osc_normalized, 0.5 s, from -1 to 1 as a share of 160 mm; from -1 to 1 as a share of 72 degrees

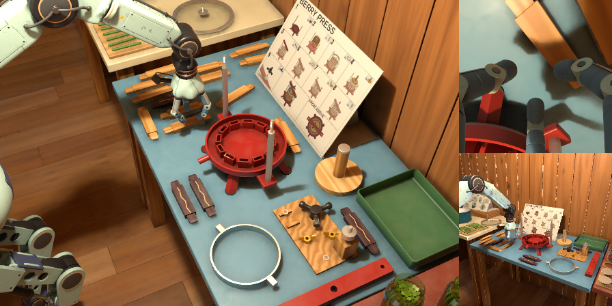R 557 -191 71, 0 0 -100, 99 11 0, 39, tips 0 -28 147, 24 14 146, -24 14 146. Base. Camera -114 -1126 1136, 45 51 -73, 74 -67 -1

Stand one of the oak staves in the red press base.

[0.453, -0.003, -0.109, 0.000, -0.007, 0.478, 0.44, 0.000, 0.000, 0.000, 0.000, 0.000, 0.000, 0.000, 0.000, 0.000, 0.000, 0.000, 0.000]
